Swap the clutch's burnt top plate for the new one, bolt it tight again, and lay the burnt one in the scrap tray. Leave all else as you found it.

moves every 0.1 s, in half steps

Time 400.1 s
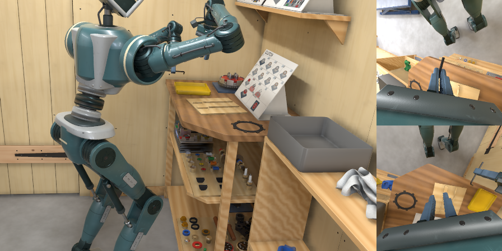C521 R526571641490599511432485572020e540539565 L493598673500588452499548588004e430583729

R557490445477498478500 L560570522538596494500e581420457
R541492462483500485500 L566570525536594486500e570434451
R527496475489500490500 L569570527534594481500e564452446
R515498487 L574568527530594474500e554474448
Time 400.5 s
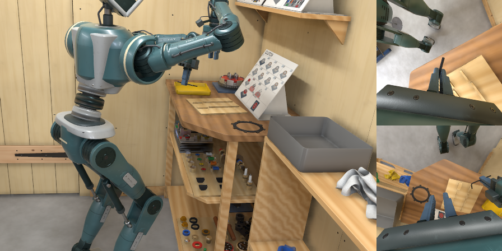C521 R534570633499600501431499573020e539538563 L507613678485597483562523575004e445570719

L575568523525594470500e538494458
R500500500498500499500 L566562519518582471500
L553554514514566476500
L531544508507538486500
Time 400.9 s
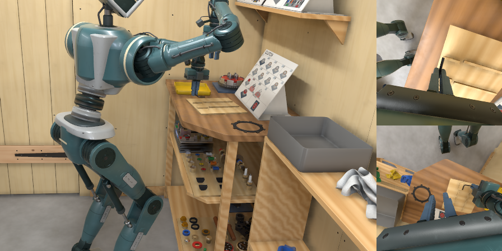C521 R534570633500600500431500573020e539538563 L519626681498600500595502532004e452570712

L513532502
R500500500 L504518500499502497500
hold
hold
hold
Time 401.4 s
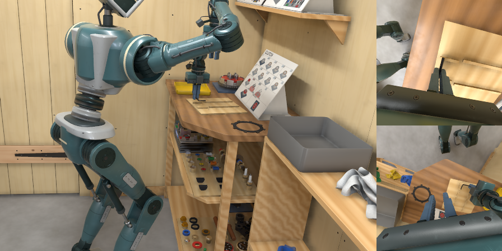C521 R534570633500600500431500573020e539538563 L520629681500600500595500530004e452573712

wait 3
L499498502
hold
L500500500
hold
L500502500
L504508502
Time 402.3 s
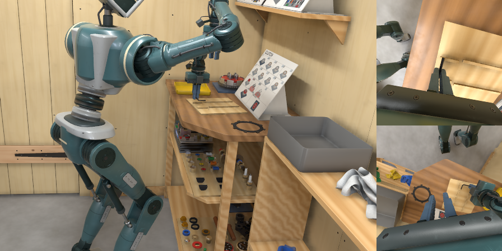C521 R534570633500600500431500573020e539538563 L520629681500600500595500530004e452573712

L505518504
L505522503
L505520503
L504518502
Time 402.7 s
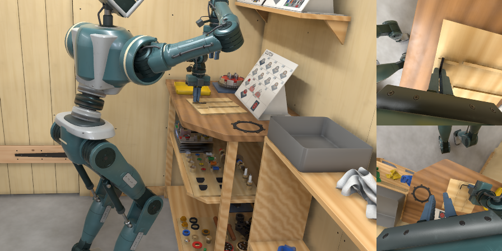C521 R534570633500600500431500573020e539538563 L521633682500600500595500530004e452575711

L502516501
L500514500
L500512500
hold
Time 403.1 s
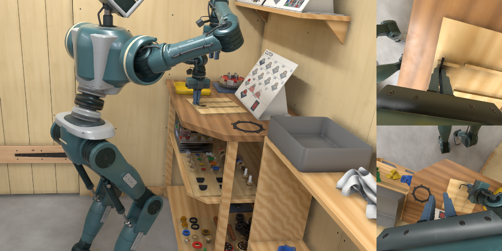C521 R534570633500600500431500573020e539538563 L521636682500600500595500530004e452576711

L500502500
hold
hold
L500502500
L500504500
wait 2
L500502500500500500533
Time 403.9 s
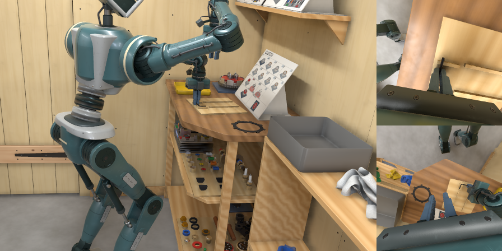C521 R534570633500600500431500573020e539538563 L521637682500600500595500530004e452576711

L500500500
L500498500
L500492500
L500482500
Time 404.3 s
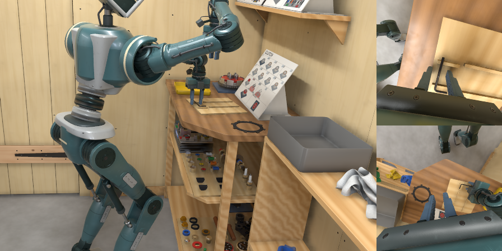C521 R534570633500600500431500573020e539538563 L521636682500600500595500530037e452576711

L500472500
L500454500
L500438500
L500422500
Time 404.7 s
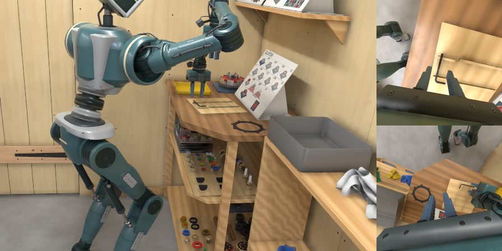C521 R534570633500600500431500573020e539538563 L521625682500600500595500530037e452571711

L498414499
L498418499
L500432500
L500450500
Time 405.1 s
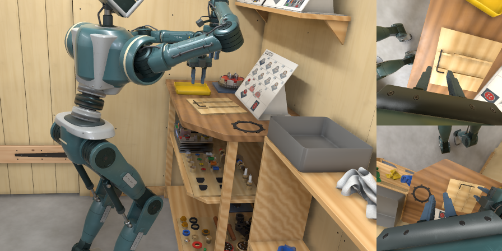C521 R534570633500600500431500573020e539538563 L521609682500600500595500530037e452562711

L500468500
L500484500
hold
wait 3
B500500499
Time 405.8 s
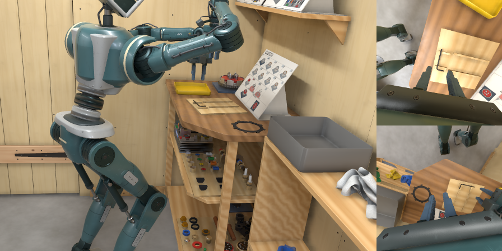C521 R534570633500600500431500573020e539538563 L521605682500600500595500530037e452560710

B501498491
B503494477
B505489460
B507485446
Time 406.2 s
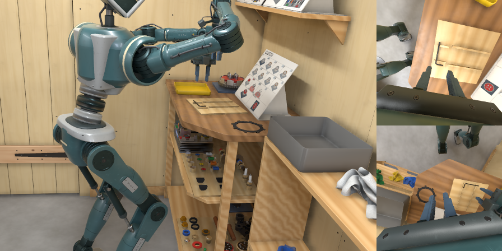C521 R537570625500600499436500577020e538538555 L528605675500600500597500524037e461560707

B508483437
B508482432
B507482431
B507483434
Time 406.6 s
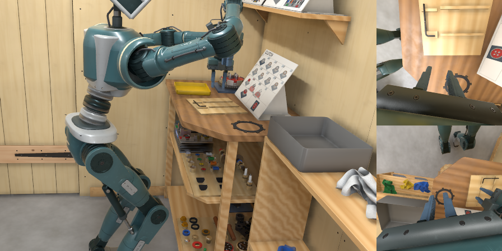C521 R545570598500600500452500588020e531538529 L545606649500600500600500504037e486560694

B506485443
B505488456
B503492472
B502497488
